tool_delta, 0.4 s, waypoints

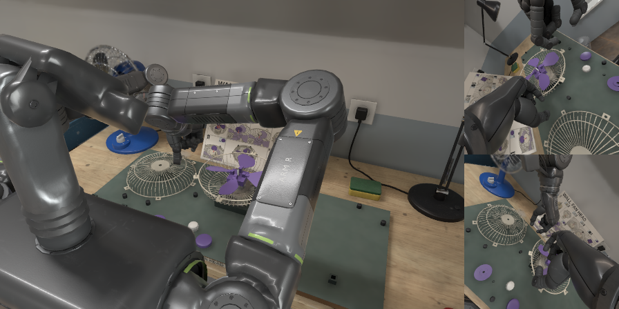R -130 481 722, 4 100 3, 16 -3 99, 22, tips 16 22 107, 16 73 107, 6 44 74, -10 40 66, -21 39 60. L -139 542 867, 0 100 -1, -91 1 42, 11, tips 15 -28 124, 15 -66 126, 6 -44 74, -10 -40 66, -22 -39 59. Base. Camera 714, 0 55 83, 100 1 0

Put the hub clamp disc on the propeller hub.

R572458593500503492496t500503499i500495499m500500500r500500499l500501500 L499500500500500500499t500500500i500501500m500500500r500500499l500500500 B500500500
